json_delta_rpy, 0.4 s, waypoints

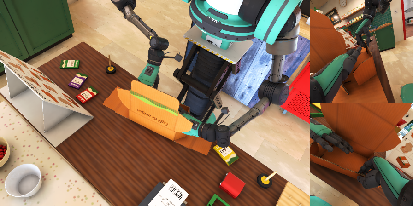R 375 -67 942, -3 19 -98, 100 9 -1, 3, tips 16 40 123, 20 58 124, 4 58 124, -12 58 122, -28 57 109. L 392 93 900, -18 -48 -86, -30 86 -41, 30, tips 56 -104 74, 27 -144 96, 4 -153 102, -18 -145 97, -40 -123 85. Base. Camera 913 310 1750, -50 -34 -80, -63 78 6

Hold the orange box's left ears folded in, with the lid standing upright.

{"right": {"position": {"x": 3.0, "y": -1.1, "z": -3.3}, "rotation": {"roll": -0.6, "pitch": 2.3, "yaw": -0.5}, "grip": 0.00, "thumb": {"thumb_x": 2.0, "thumb_y": 35.6, "thumb_z": -20.8}, "index": {"index_x": -0.4, "index_y": -17.3, "index_z": -7.7}, "middle": {"middle_x": 0.6, "middle_y": -12.1, "middle_z": -5.7}, "ring": {"ring_x": 0.1, "ring_y": -6.1, "ring_z": -2.4}, "little": {"little_x": 0.1, "little_y": 0.8, "little_z": 0.0}}, "left": {"position": {"x": -15.8, "y": -5.1, "z": -0.9}, "rotation": {"roll": -1.7, "pitch": 6.1, "yaw": 0.0}, "thumb": {"thumb_x": -1.0, "thumb_y": 0.0, "thumb_z": 0.0}, "index": {"index_x": 0.1, "index_y": 0.0, "index_z": 0.0}, "middle": {"middle_x": 0.0, "middle_y": 0.4, "middle_z": 0.2}, "ring": {"ring_x": -0.1, "ring_y": 0.0, "ring_z": 0.0}, "little": {"little_x": 0.0, "little_y": -0.8, "little_z": -1.7}}, "base": {"forward": -0.1, "left": 0.1, "turn_left": 0.0}}
